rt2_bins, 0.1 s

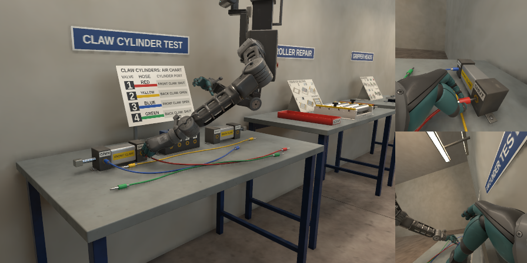R 299 118 288, -34 85 -41, 60 53 60, 96, tips 15 -12 123, 21 106 124, 4 106 125, -13 107 122. L 413 683 44, 58 -34 -74, -57 -82 -7, 2, tips 14 -36 123, 16 -60 125, 7 -46 63, -10 -43 56. Base. Camera -111 1824 413, 25 -94 -21, -97 -26 1

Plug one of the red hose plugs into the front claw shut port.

0 128 128 128 128 128 128 0 128 128 128 128 128 128 128 128 128 128 128 128 128 128 128 128 128 128 255 128 126 126 128 131 126 128 128 128 128 128 128 128 128 128
